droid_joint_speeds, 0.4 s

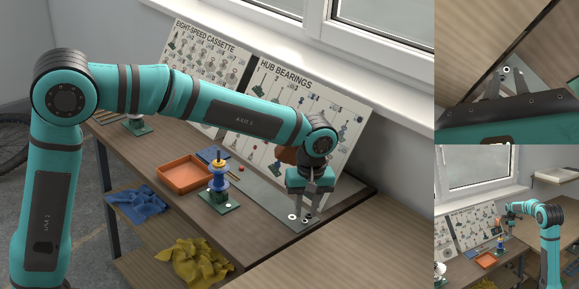R joints 21 10 104 0 66 -80, 684 -241 48, 0 0 -100, -86 52 0, 29. Camera -57 -912 873, 48 69 -54, 82 -58 0

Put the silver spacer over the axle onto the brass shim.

[0.00, 0.03, 0.04, 0.00, -0.07, 0.00, 0.74]
